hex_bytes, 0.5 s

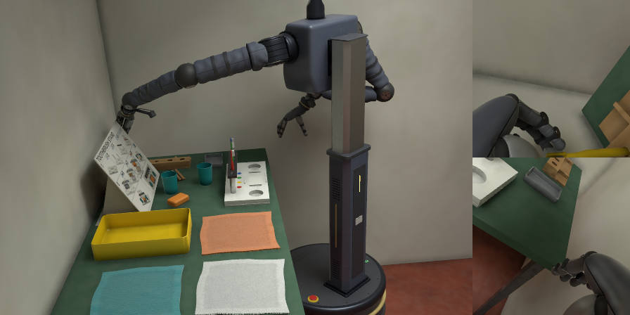R 204 828 2240, 0 100 0, -100 0 7, 96, tips 15 -12 123, 21 106 124, 4 106 125, -13 107 122, -28 104 102. L -556 733 2126, -47 88 -2, 3 0 -100, 6, tips 16 -35 124, 24 -54 125, 6 -58 126, -10 -40 61, -21 -40 56. Base. Camera 906, -3 38 92, 100 7 0

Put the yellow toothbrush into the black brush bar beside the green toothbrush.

80080080080080080000080080080080080080080080080080080080080080080079780273D800800800FFF7F07F87FB8008008008008008008017F47EF7F87FC7EE800800800
